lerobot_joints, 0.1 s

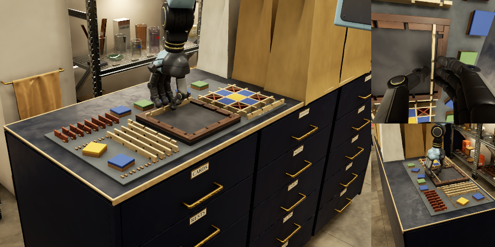R joints -14 67 -12 97 45 14 -30, 735 53 56, 10 0 -99, 99 -7 10, 13, tips 0 -19 176, 30 17 178, 0 17 178, -30 17 178. Torso joints 860. Base. Camera -117 997 574, 58 -70 -42, -76 -65 2
{"j1.pos": -14.3, "j2.pos": 67.3, "j3.pos": -12.3, "j4.pos": 97.0, "j5.pos": 45.1, "j6.pos": 14.4, "j7.pos": -29.8, "grip.pos": 9, "thumb_x.pos": 0.0, "thumb_y.pos": -19.2, "thumb_z.pos": 175.7, "index_x.pos": 30.3, "index_y.pos": 17.3, "index_z.pos": 177.8, "middle_x.pos": 0.0, "middle_y.pos": 17.2, "middle_z.pos": 178.0, "ring_x.pos": -30.3, "ring_y.pos": 17.4, "ring_z.pos": 177.9, "t1.pos": 860.2, "forward.pos": 0.0, "left.pos": 0.0, "turn_left.pos": 0.0}

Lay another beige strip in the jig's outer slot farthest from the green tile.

{"j1.pos": -15.0, "j2.pos": 65.3, "j3.pos": -13.4, "j4.pos": 98.8, "j5.pos": 45.8, "j6.pos": 15.0, "j7.pos": -27.7, "grip.pos": 9, "thumb_x.pos": 0.0, "thumb_y.pos": -19.5, "thumb_z.pos": 175.6, "index_x.pos": 30.3, "index_y.pos": 17.5, "index_z.pos": 177.8, "middle_x.pos": 0.0, "middle_y.pos": 17.0, "middle_z.pos": 177.9, "ring_x.pos": -30.3, "ring_y.pos": 17.6, "ring_z.pos": 177.8, "t1.pos": 860.3, "forward.pos": 0.0, "left.pos": 0.0, "turn_left.pos": 0.0}
